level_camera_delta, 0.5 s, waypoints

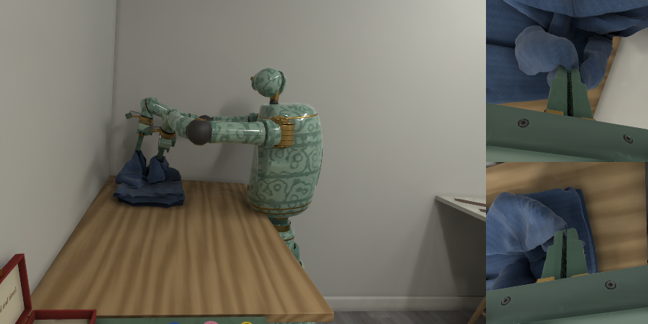R -465 330 1760, -21 98 -4, -18 0 98, 3. L -336 333 1642, -28 86 43, -16 -49 86, 3. Base. Camera 1319, 2 19 98, 99 -11 0

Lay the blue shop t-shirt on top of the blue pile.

R500500500500500500503 L486542431512501502497 B500500500
